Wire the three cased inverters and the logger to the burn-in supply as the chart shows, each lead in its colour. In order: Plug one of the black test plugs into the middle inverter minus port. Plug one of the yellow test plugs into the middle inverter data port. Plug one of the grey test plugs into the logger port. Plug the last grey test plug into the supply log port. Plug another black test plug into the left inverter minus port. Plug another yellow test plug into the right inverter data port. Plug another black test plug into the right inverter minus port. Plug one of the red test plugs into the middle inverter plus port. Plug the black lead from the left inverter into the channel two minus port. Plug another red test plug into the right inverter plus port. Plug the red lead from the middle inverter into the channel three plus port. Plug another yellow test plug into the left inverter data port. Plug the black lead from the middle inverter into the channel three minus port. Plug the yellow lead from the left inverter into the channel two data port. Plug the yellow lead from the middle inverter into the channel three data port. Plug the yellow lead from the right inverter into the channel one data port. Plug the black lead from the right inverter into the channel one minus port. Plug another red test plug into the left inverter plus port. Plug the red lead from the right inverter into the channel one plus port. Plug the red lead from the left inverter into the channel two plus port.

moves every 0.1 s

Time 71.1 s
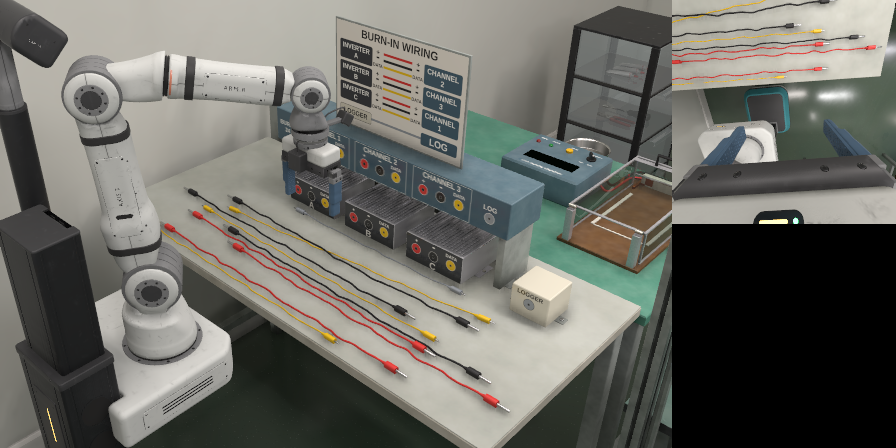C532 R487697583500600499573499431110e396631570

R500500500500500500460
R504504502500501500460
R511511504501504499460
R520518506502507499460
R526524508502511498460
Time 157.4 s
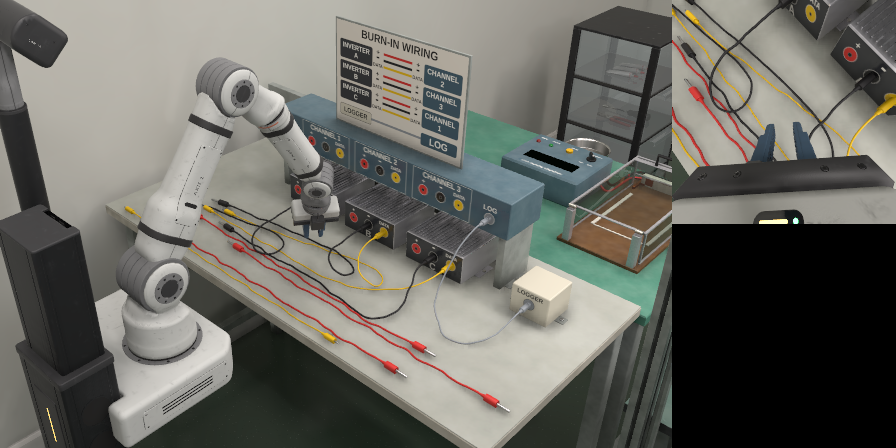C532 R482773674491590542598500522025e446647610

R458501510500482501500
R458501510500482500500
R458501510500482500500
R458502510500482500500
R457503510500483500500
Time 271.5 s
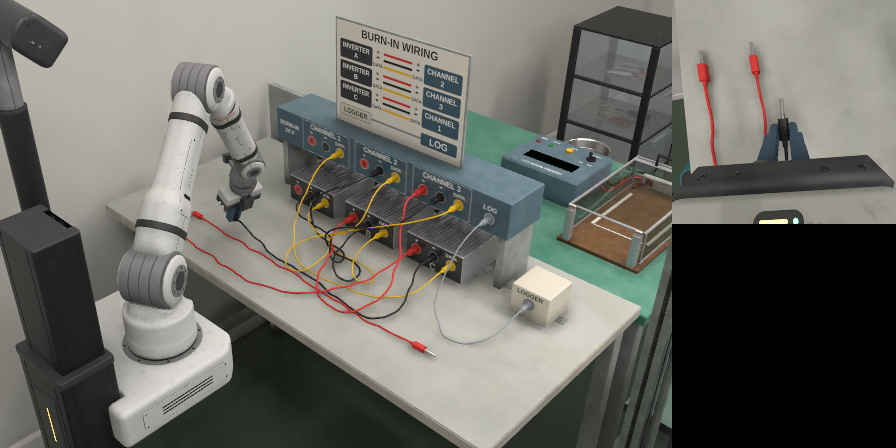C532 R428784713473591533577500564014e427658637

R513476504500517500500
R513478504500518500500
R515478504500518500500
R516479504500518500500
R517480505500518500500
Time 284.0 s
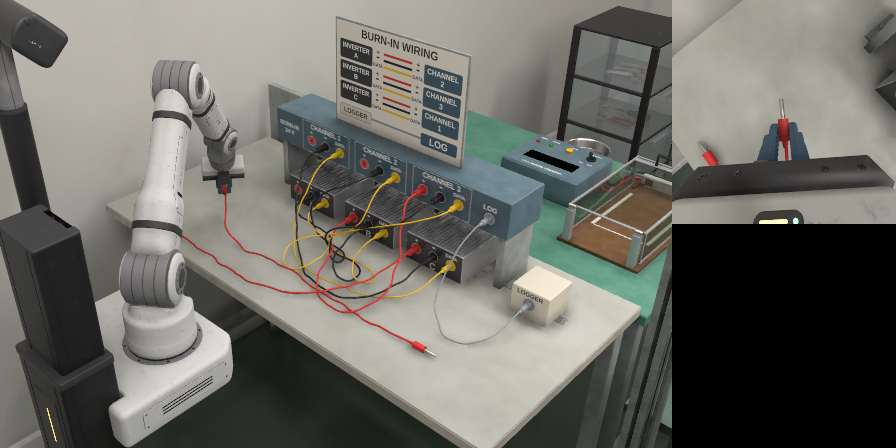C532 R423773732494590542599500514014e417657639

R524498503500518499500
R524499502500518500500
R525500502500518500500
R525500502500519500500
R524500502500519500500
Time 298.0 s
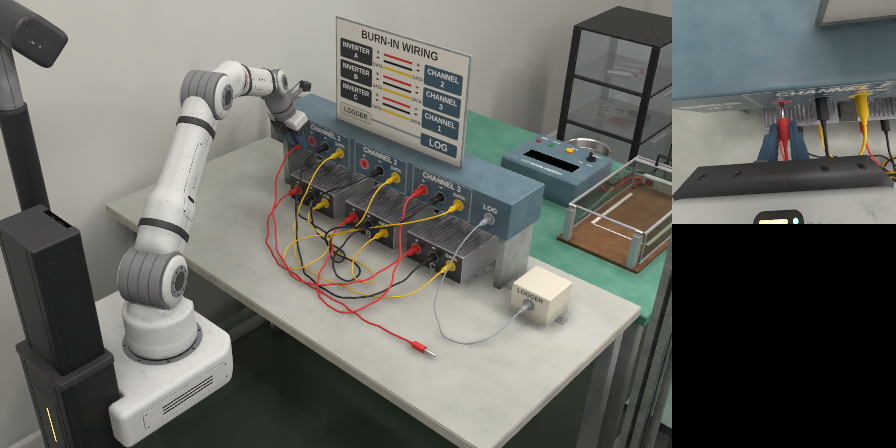C532 R476746746530590531571500430014e431665644

R507499507
R507499508
R508499509501500499500
R508499508
R510500510
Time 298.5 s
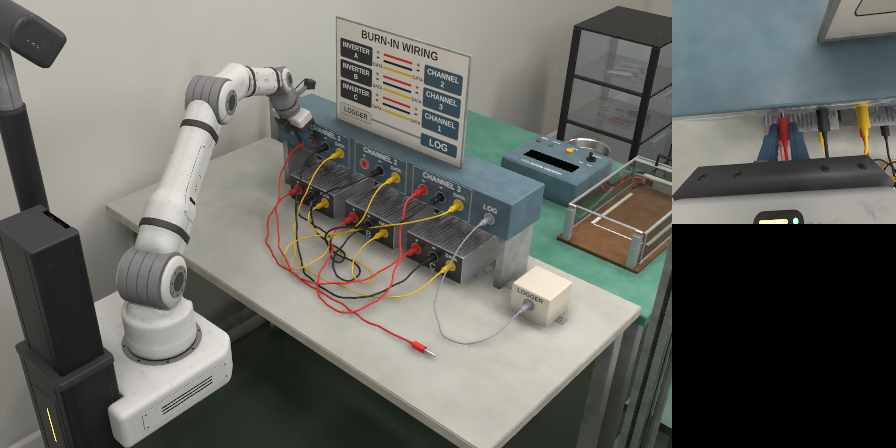C532 R478746749530591530571500430014e433669646

R509500509
R506499506
R505499505
hold
hold
R502499502
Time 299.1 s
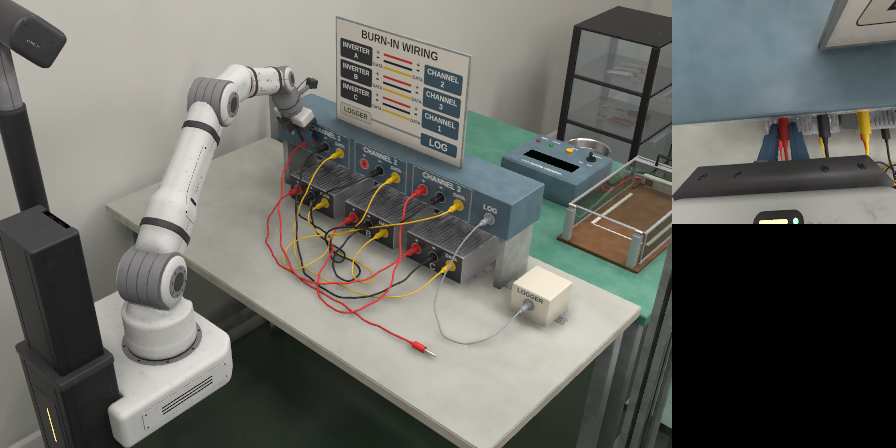C532 R480746750530591530571500430014e433671648

R499499499
R498499498
hold
hold
R500499499
hold
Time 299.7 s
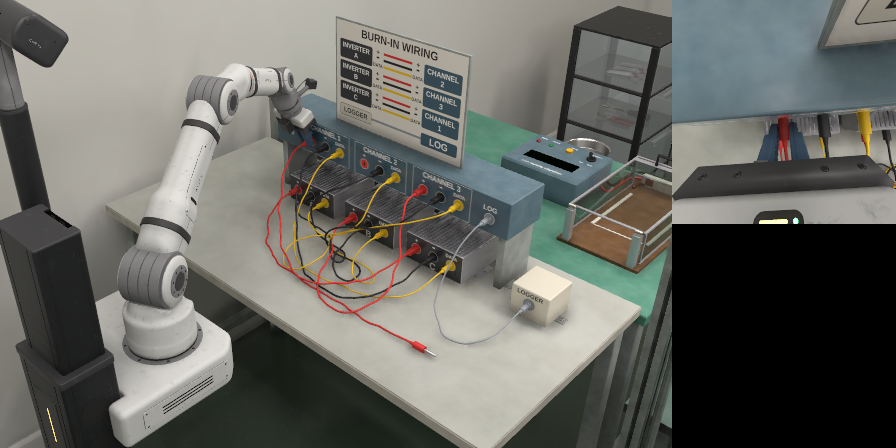C532 R480746750530590531571500430014e433669647

hold
hold
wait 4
R500499499500500500511
hold
hold
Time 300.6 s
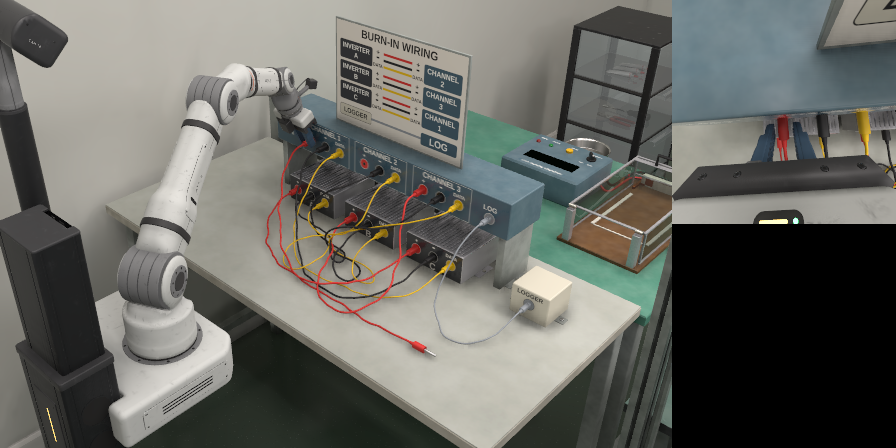C532 R480746750530590531572500430025e433669646

hold
hold
R496496497
R491490492
R486482483500501500500
R483476475500502500500
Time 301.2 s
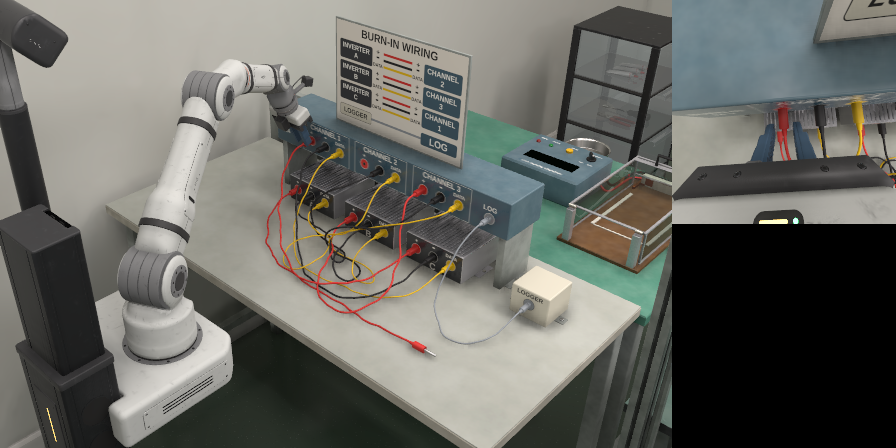C532 R477743747530590531571500430025e431664643

R488478465500504500500
R498485455500506500500
R510496451499510500500
R519505451499513500500
R523512453499514501500
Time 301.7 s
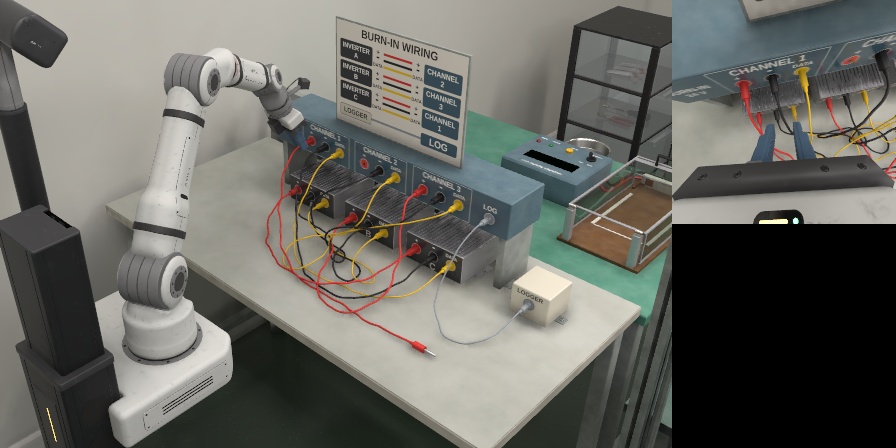C532 R477736723535590526560500420025e427649626

R525513452499515501500
R524513452499516500500
R524513453500515500500
R524512453500515500500
R524512452499515500500
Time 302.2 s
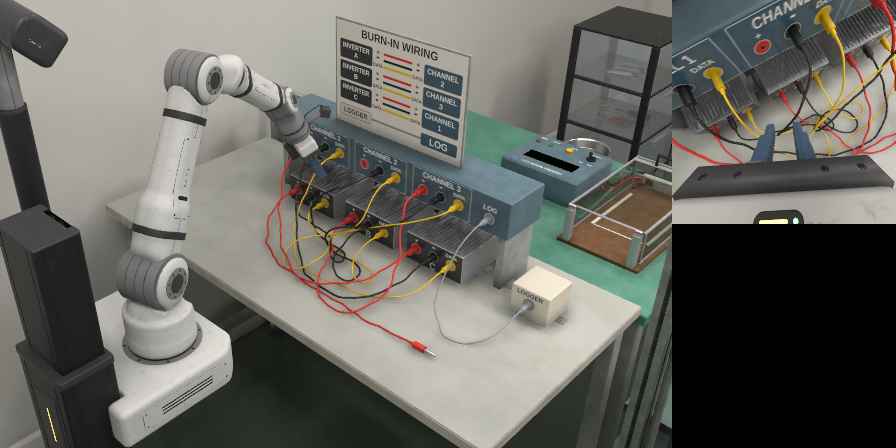C532 R489743699540590517538501407025e430644616

R523513453499515500500
R524513453499515500500
R524512453500515500500
R523512453500515500500
R523513453499515500500
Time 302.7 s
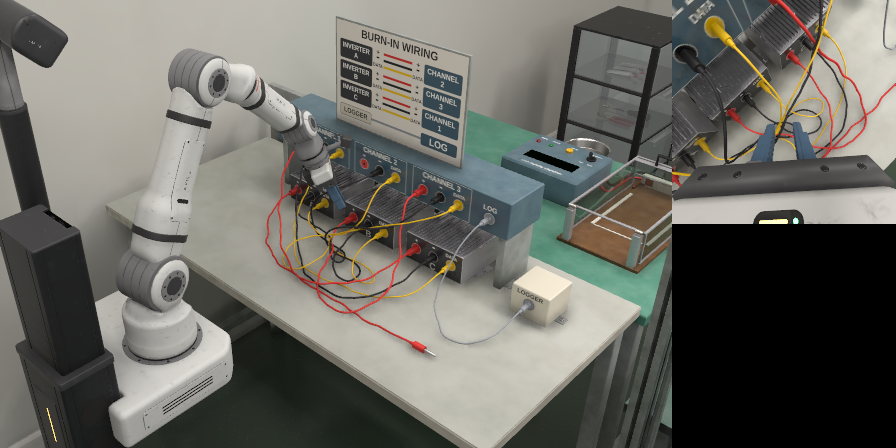C532 R503751671542590504508501400025e435642609

R524513453499515500500
R523512452499515500500
R523512452500515500500
R523512453500515500500
R523513453499515500500
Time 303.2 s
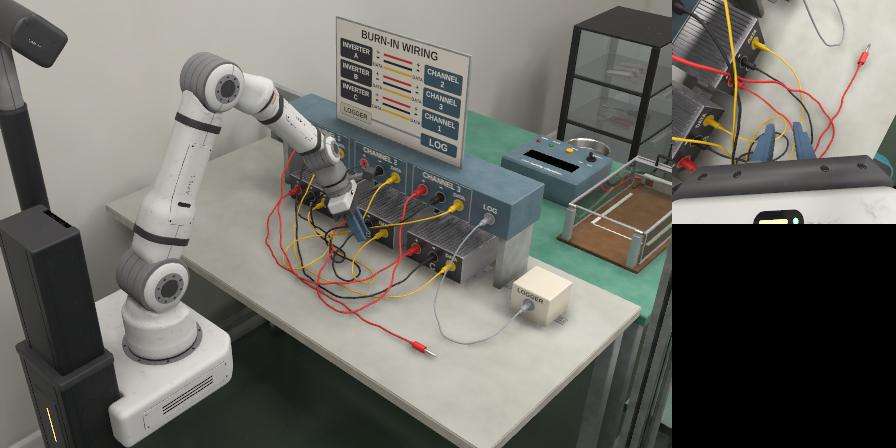C532 R516758645541591492479500402025e442642603

R523513453499515500500
R523513453500515500500
R523512453500515499500
R522512453499515499500
R522513453499515500500
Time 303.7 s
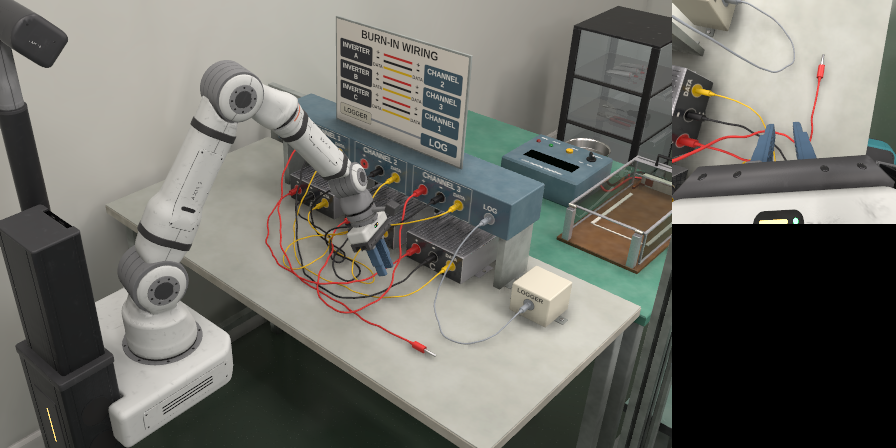C532 R529765619537591480453500412025e452645598

R522514453500515500500
R522515454500513500500
R522515455500510500500
R520517459500507500500
R518518464499505499500
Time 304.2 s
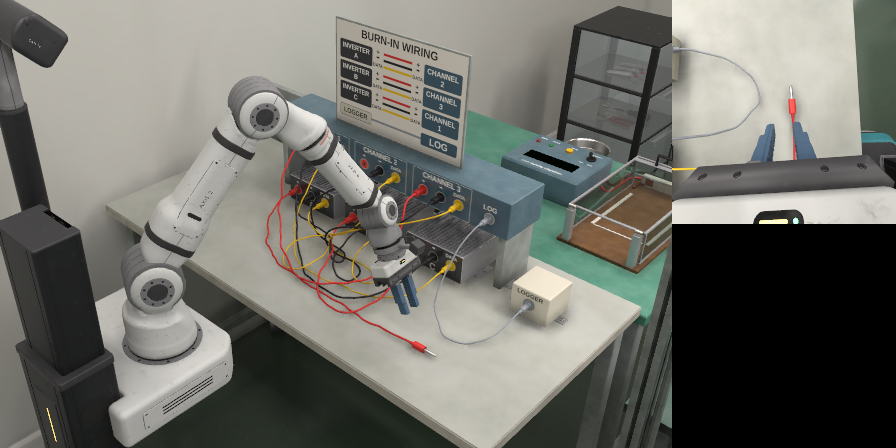C532 R541774594532591473435500424025e464650591

R513517474
R508515484
R504510492500500500500
hold
hold
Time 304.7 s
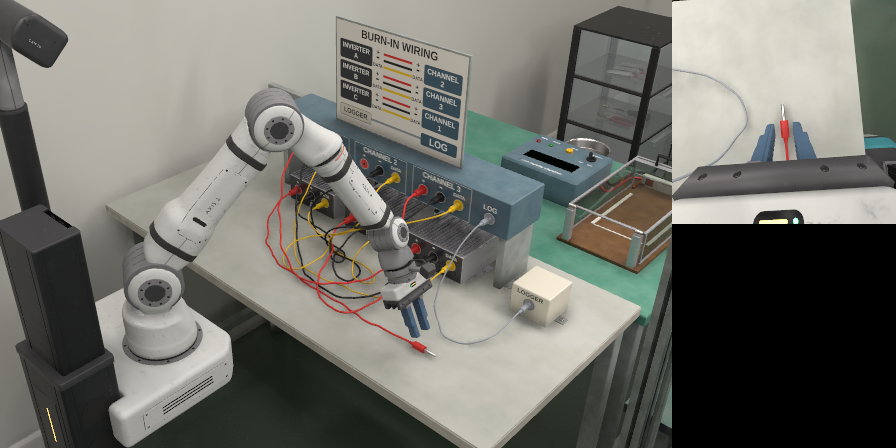C532 R545780586531591472433500426025e470654588

hold
hold
R500506500
R499513500500499500500
R499517500
R500518500500499500500
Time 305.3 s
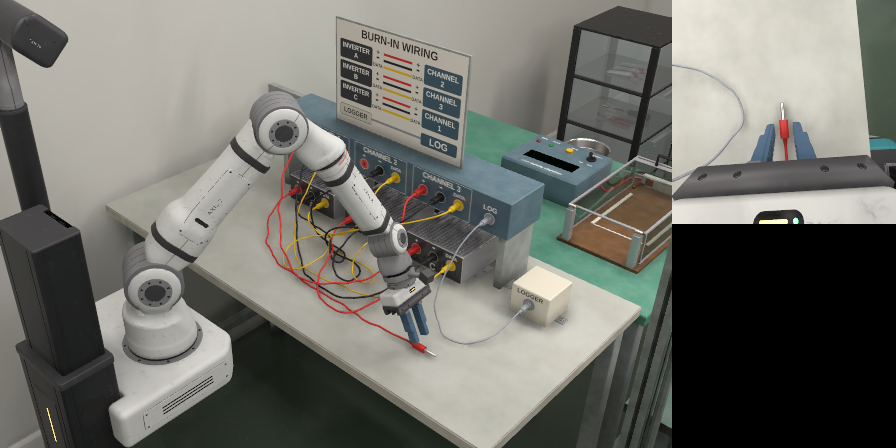C532 R544785586532591472434500425025e473657589

R500516500
R500512500
R500508500
R500505500
R500504500
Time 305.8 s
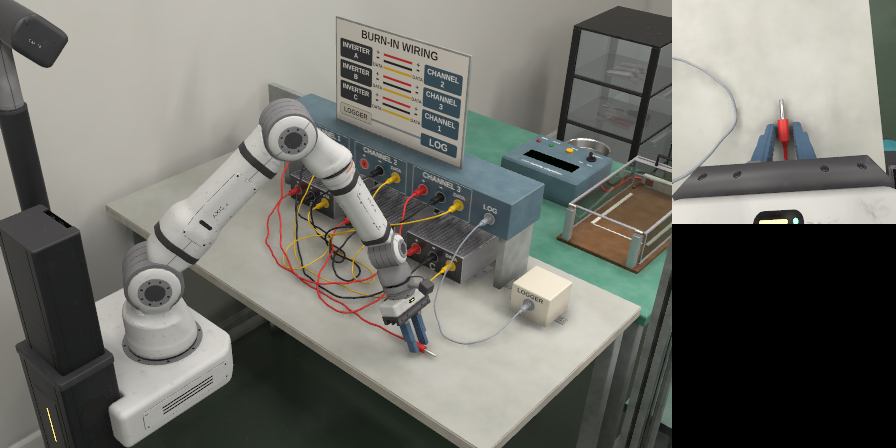C532 R545791586532591472434500425025e477660590

R499503500
hold
R500501500500500500475
hold
hold
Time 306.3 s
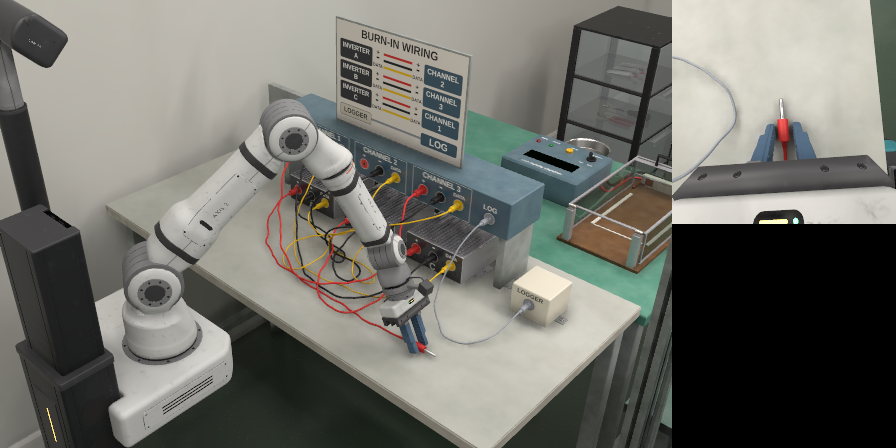C532 R544792586532591472434500425021e477661590

hold
hold
hold
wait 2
R499493503
R497482507
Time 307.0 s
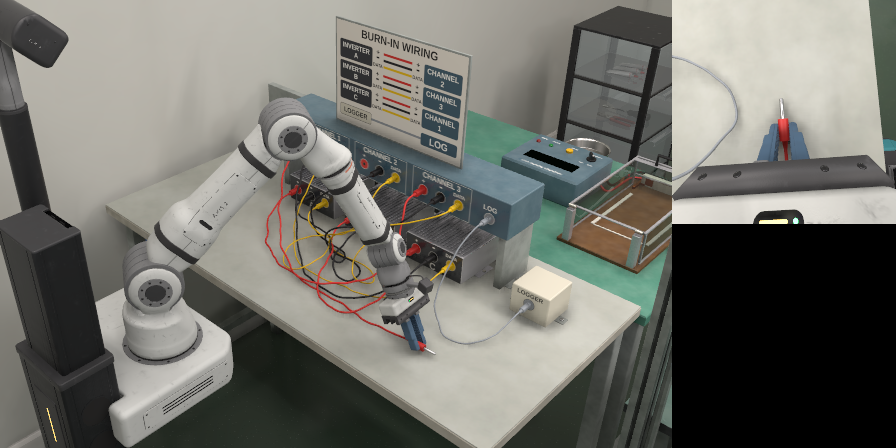C532 R544790587532591472434500425014e476660590

R495469512500497500500
R493461517500494500500
R491457522500490500500
R489457525500486500500
R488459529500483500500
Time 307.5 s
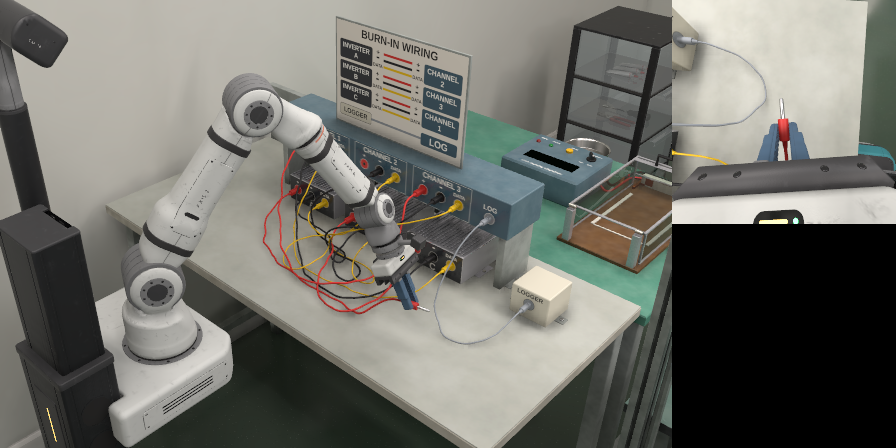C532 R539768598537590478449500414014e461648590

R487462532500481501500
R485465536500481500500
R484469539500482500500
R482474542500482500500
R481479544501481500500
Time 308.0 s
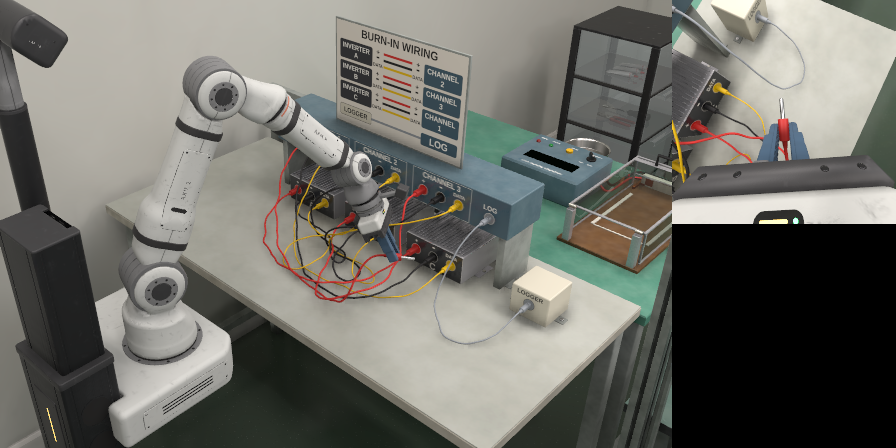C532 R531751619542590492482500402014e444639590

R480483546501481500500
R479486547500481501500
R479490548500481501500
R479492548501482500500
R478493548501482500500
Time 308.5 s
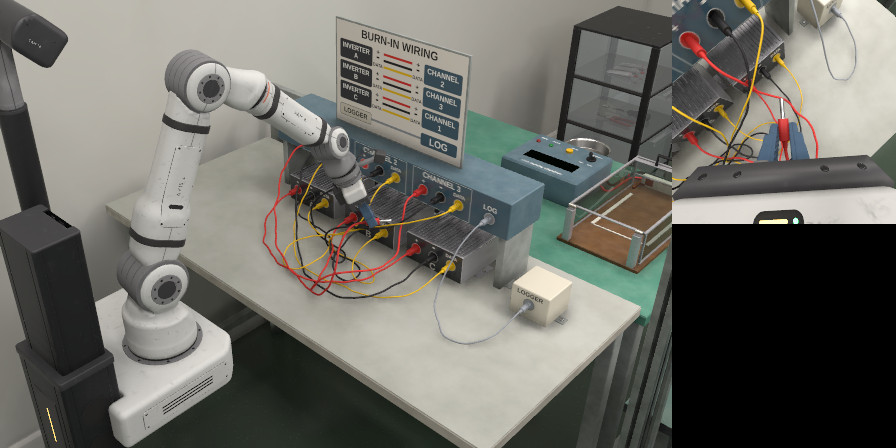C532 R519745645542590507517500401014e436637594

R478493548501481500500
R478493548500481500500
R478493548500481500500
R478493549501481500500
R478494548501482500500
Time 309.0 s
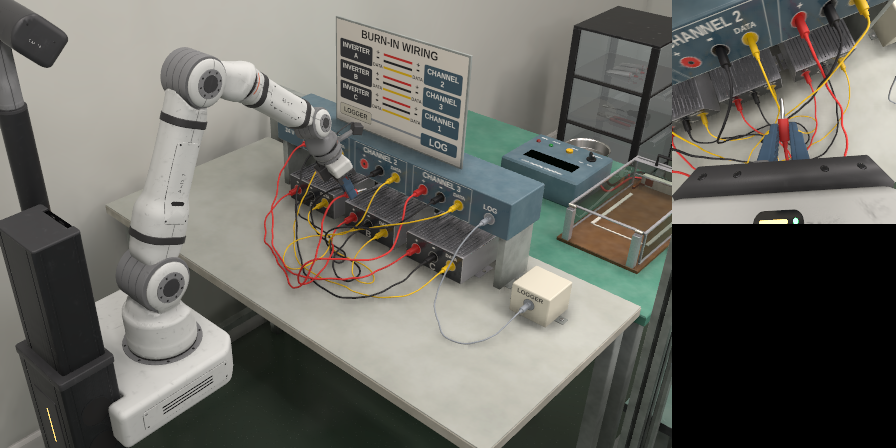C532 R508741669538590520548499412014e433638600

R478494548501482500500
R480495549501482500500
R486500550501486500500
R494507549500490501500
R508515541
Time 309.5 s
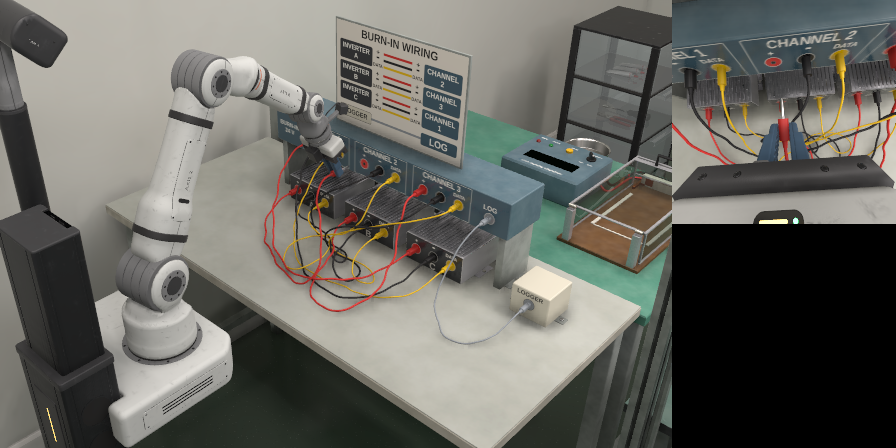C532 R500741698530590530571500430014e435643611

R518518530
R520513520501500499500
R515505513
R508501506
hold
